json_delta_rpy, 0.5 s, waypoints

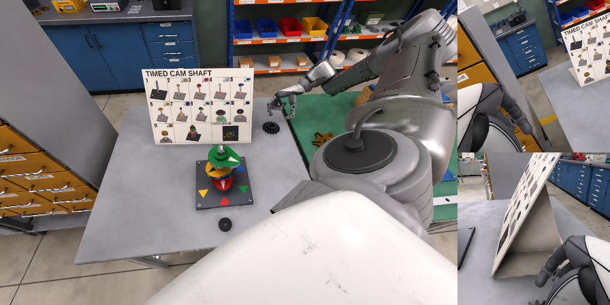R 449 -579 83, -30 49 -82, 85 53 1, 35, tips 14 16 125, 16 86 127, 7 47 80, -11 44 71. L 460 332 368, -11 -20 -97, -89 46 0, 34, tips 14 -16 125, 16 -86 126, 7 -47 80, -11 -44 71. Base. Head -37 53. Camera 112 -46 613, 48 -36 -80, -61 -79 0

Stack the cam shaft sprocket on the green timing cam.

{"right": {"position": {"x": 30.3, "y": -12.8, "z": -26.4}, "rotation": {"roll": -0.7, "pitch": 0.0, "yaw": -0.5}, "grip": 0.33, "thumb": {"thumb_x": 0.2, "thumb_y": -0.1, "thumb_z": 0.0}, "index": {"index_x": 0.0, "index_y": 0.2, "index_z": 0.0}, "middle": {"middle_x": 0.0, "middle_y": -0.3, "middle_z": -0.2}, "ring": {"ring_x": 0.0, "ring_y": 0.0, "ring_z": 0.1}}, "left": {"position": {"x": -0.1, "y": 0.1, "z": -0.1}, "grip": 0.32, "thumb": {"thumb_x": -0.6, "thumb_y": -0.3, "thumb_z": 0.3}, "index": {"index_x": 0.1, "index_y": -0.1, "index_z": 0.7}, "middle": {"middle_x": 0.0, "middle_y": 0.0, "middle_z": -0.1}, "ring": {"ring_x": 0.0, "ring_y": 0.0, "ring_z": 0.1}}}
